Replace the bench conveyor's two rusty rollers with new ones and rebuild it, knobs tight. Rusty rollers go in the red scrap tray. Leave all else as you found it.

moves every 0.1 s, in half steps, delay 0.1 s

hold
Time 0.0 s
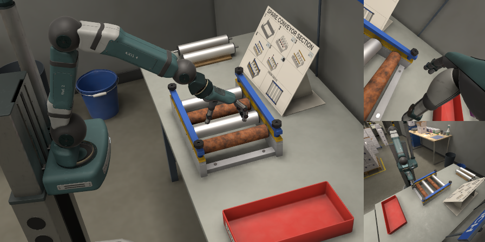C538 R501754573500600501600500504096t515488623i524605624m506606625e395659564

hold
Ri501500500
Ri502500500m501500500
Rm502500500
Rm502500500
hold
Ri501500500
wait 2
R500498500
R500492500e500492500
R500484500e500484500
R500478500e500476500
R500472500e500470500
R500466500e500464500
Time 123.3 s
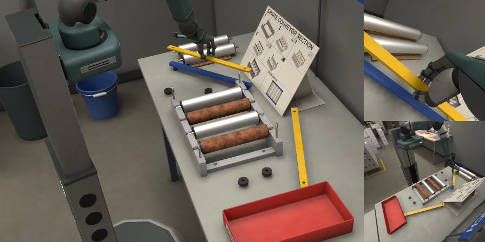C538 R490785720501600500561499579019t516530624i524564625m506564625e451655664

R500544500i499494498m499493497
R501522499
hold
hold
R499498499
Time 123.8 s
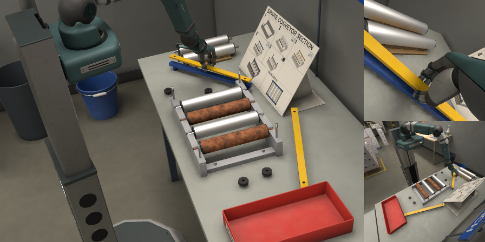C538 R490793720501600501562499579019t516530624i523564625m506564625e451661664

R499500499
R499504499499498499500
R497510500497494497500
R497516500497494497500
R499518501
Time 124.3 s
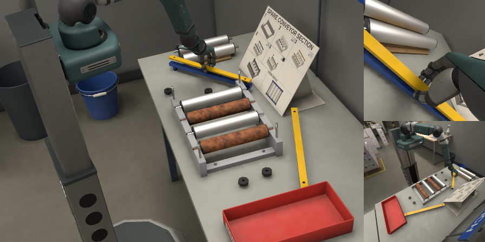C538 R490795720502600500559499580019t516530624i523564625m506564625e451664664

R500516500
R500514500t501510497i500495499m500495498
Rt500503499i500498499m500498499
Rt500499500i500501500m500501500
R500502500t500497500i500503500m500503500
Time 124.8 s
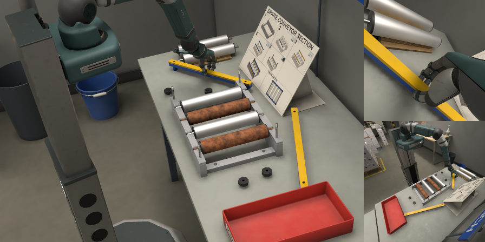C538 R490798720502600500559499581020t516529624i524564625m506564625e450667664

Rt500495500i500505500m500505500
hold
Rm500503500
Ri500502500m500502500
hold
Rt500499500
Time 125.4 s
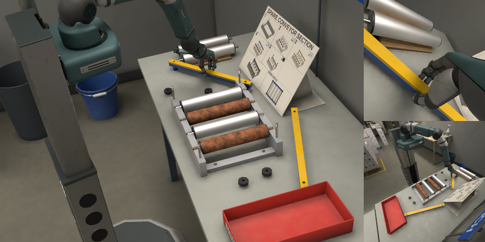C538 R490799720502600500559499581032t515524624i524570625m506570625e450667664

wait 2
R499482499
R500466497t500498501i500502501m501502501
R502462485500504503500
R505464468501512507500t500496500i500504500m500504500
R509464451504520510500
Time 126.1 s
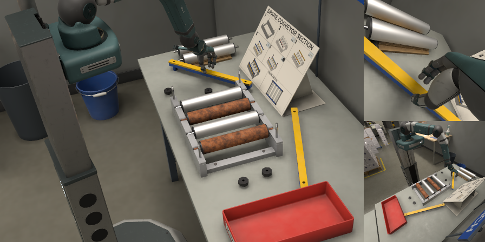C538 R490792718501600500561499579036t515521624i524572626m507572626e452658663

R512466437505526512500t500496500i500504500m500504500
R512466428505530514500i500503500m500503500
R513466425505532514500t500496500i500504500m500504500
R511466424505532514500
R511470424505532514500t500496500i500504500m500504500
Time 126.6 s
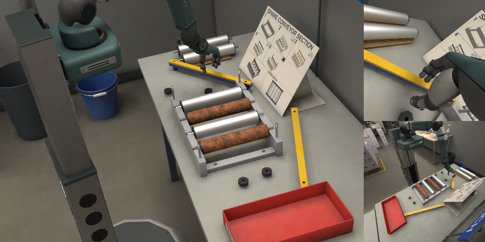C538 R492782700491599507580504560046t515517624i524578625m506577625e459644657

R513474425507534513500t500497500
R514478427505534512500t500496500i500503500m500503500
R514480427505532512500m500502500
R512484428505532512500t500497500i500502500m500502500
R512488428505534512500m500502500
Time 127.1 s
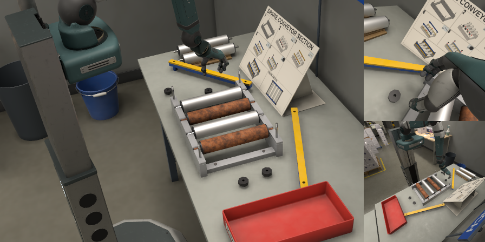C538 R495776681483597517594511533055t515512624i524581625m506581625e465635647

R511490427507534510500i500502500m500502500
R511492430507534510500
R510496431507532510500t500499500m500501500
R510498431505532509500i500501500
R510500431505534509500t500499500m500501500
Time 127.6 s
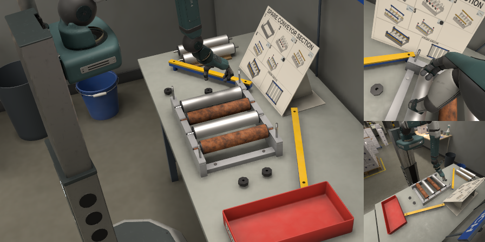C538 R497773663481594529598519503058t515510624i524583625m506584625e471632637

R510500431508534509500
R510500431507534507500t500499500i500501500m500501500
R509500434507534507500
R508502432507534507500m500501500
R508502432507534507500
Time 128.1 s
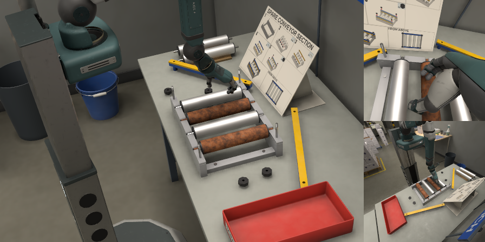C538 R500773645485590542592528473060t515509624i524584625m506584625e476631625

R507500434507534507500
R507500434507534507500
R507500434507534507500t500499500i500501500
R507500434507534504500
R508498435507534504500
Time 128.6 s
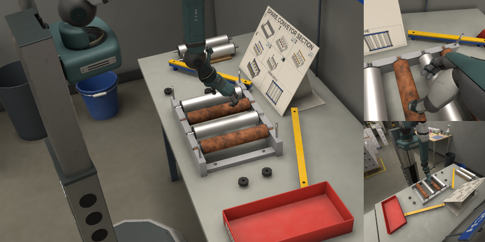C538 R502773628495586551577536447061t515509624i524585625m506585625e479631613

R508498435507534504500
R505498435507534504500
R505498435507534504500
R507498434507534504500
R505498435507534504500
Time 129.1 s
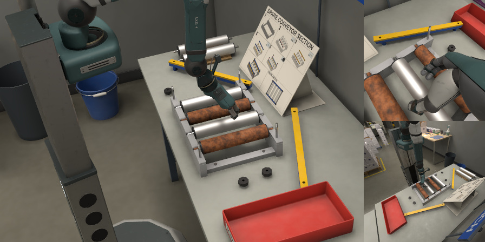C538 R505772612509582557554544428062t515509624i524585625m506585625e480630600

R507498437507534504500
R507498437507534504500
R505500438507532504500
R503506448506528503500
R501516460504520502500
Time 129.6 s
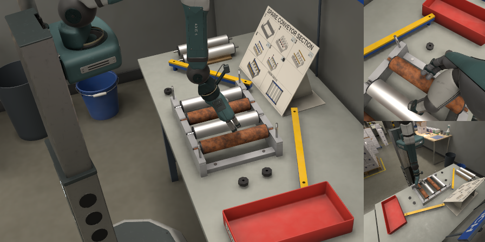C538 R507772595524579557528551419062t515509624i524585625m506585625e480630588

R501526475501512501500
R502530487
R500520494500502500500
hold
hold
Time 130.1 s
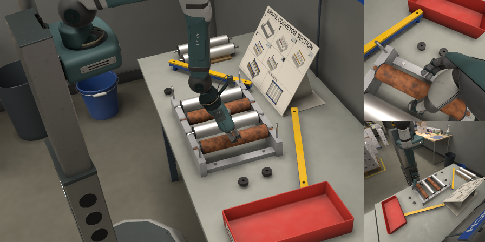C538 R507778591528578556521552417062t515509624i524585625m506585625e481635586

hold
R500516500
R501532501
R501542501
R501546501
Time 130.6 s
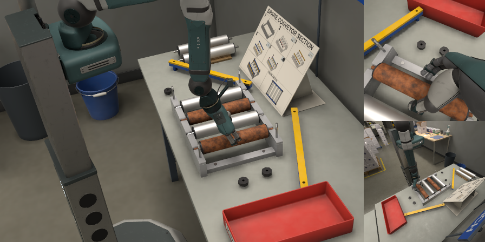C538 R508782591528578556521552417062t515509624i524585625m506585625e482641586

R497542503
R497532503
R498524504500500500500
R498520507
hold
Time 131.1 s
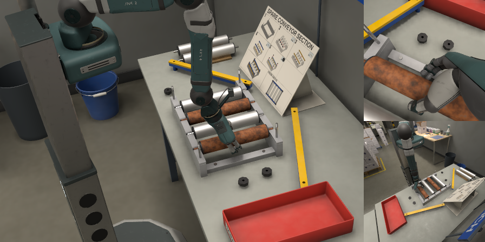C538 R507792592527578557521553418062t515509624i524585625m506585625e483649587

hold
R499500499t500506500i500494500m500494500
Rt500512500i500488500m500488500
Rt500512500i500488500m500488500
Rt500511500i500490500m500490500
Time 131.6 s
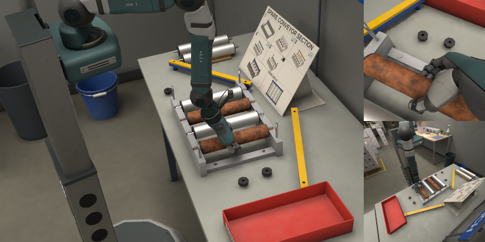C538 R507793593527578557521553418048t515515624i524578625m506577625e483650587

Rt501506499i499499499m500499499
Rt502519496i499493498m500494497
Rt503531492i498487497m499488495
Rm499487496
R501498499t503532491i498482497m499483496
R501486499
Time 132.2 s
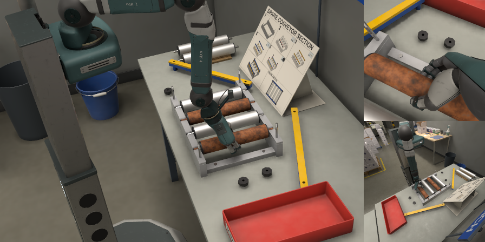C538 R507793593527578557521553418043t515518624i524576625m506576625e483650587

R500472500t503532491m500483495
R500452500i499482496
R499434499
R499438499
R500454500
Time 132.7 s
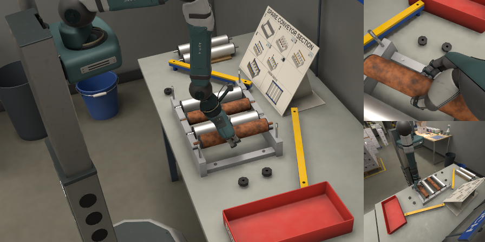C538 R507782592528578557521553418043t514518624i524576625m506576626e482638587

R501476501
hold
R500496503
hold
hold
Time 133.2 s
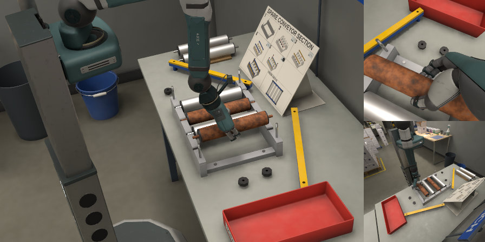C538 R507778593527578557521553418043t514518624i524576625m506576626e481635587

hold
R500484492
R502468482499500499500
R505450468497502497500
R507438455496502496500
